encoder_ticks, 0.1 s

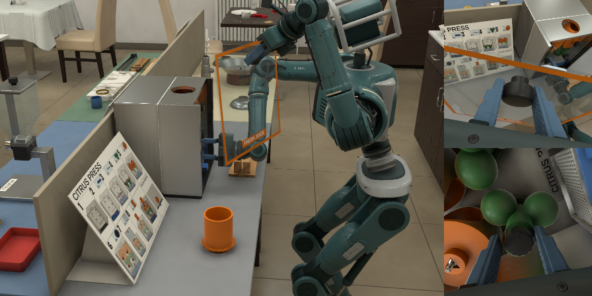R joints 100 -16 -140 91 -162 93 -115, 554 61 911, 100 0 1, 1 24 -97, 42. L joints 150 75 -82 91 -65 105 3, 343 388 1324, 66 -36 -67, -48 -88 -1, 35. Torso joints 330. Base. Camera 251 1732 1685, 12 -90 -41, -99 -13 -1
3187,1866,459,3078,210,3109,744,42,3755,2907,1112,3089,1314,3245,2088,35,330,0,0,2048

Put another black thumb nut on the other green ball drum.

3198,1850,443,3077,231,3107,431,42,3757,2907,1114,3088,1314,3245,2088,0,330,0,0,2048
